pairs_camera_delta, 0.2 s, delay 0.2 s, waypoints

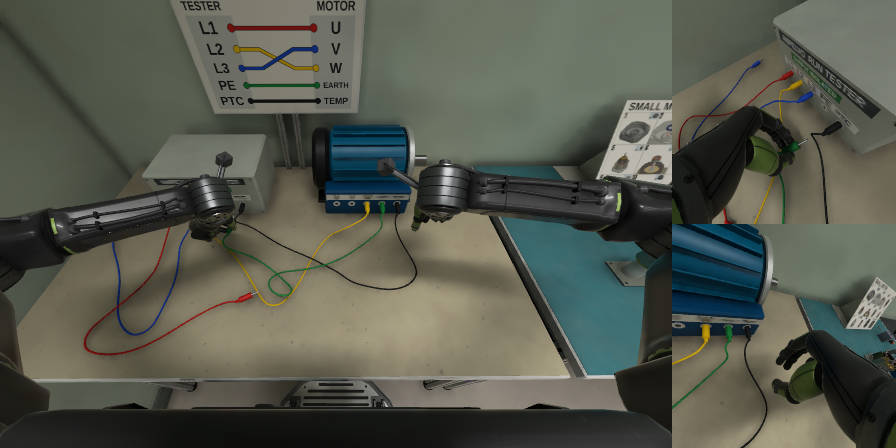R 195 -7 568, -6 58 81, 62 -61 49, 21, tips 15 28 124, 24 65 125, 6 65 125, -10 40 66, -21 39 60. L -283 7 637, 19 34 92, 98 0 -21, 8, tips 15 -34 124, 25 -57 125, 7 -58 125, -10 -43 56, -22 -42 51. Base. Head 0 52. Camera 585, 0 -62 -79

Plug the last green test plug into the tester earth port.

R: position x=+0 y=+0 z=+0 rotation rx=+0.0 ry=+0.5 rz=+0.5 thumb thumb_x=+0 thumb_y=+0 thumb_z=+0 index index_x=+0 index_y=+0 index_z=+0 middle middle_x=-1 middle_y=+0 middle_z=+0 ring ring_x=+0 ring_y=+0 ring_z=+0 little little_x=+0 little_y=+1 little_z=+0 | L: position x=-32 y=-3 z=+18 rotation rx=+0.9 ry=-2.9 rz=-5.4 grip=-8 thumb thumb_x=+2 thumb_y=-19 thumb_z=-7 index index_x=-2 index_y=+10 index_z=-4 middle middle_x=-1 middle_y=+9 middle_z=-4 ring ring_x=+0 ring_y=+0 ring_z=+0 little little_x=+1 little_y=+1 little_z=+0 | base forward=+0 left=+0 turn_left=+0.0
